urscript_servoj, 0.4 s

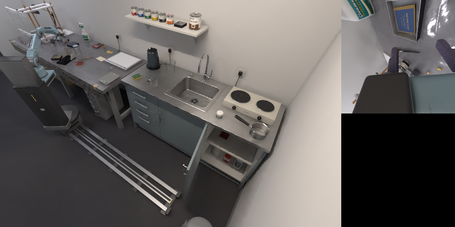R joints -6 60 -10 51 -29 41 119, 858 -26 496, 59 -28 -76, -69 31 -65, 72. Torso joints 554. Base. Camera -1776 -1546 1558, 69 -1 -72, -3 -100 -1
servoj([-0.1069, 1.0392, -0.1691, 0.8835, -0.5008, 0.7180, 2.0820])
rq_move(0)
set_torso([0.554])
set_base([0.000, 0.000, 0.0000])

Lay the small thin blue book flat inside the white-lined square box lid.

servoj([-0.0550, 1.0530, -0.0872, 0.6264, -0.4973, 1.1917, 1.7584])
set_base([0.000, 0.000, 0.0004])
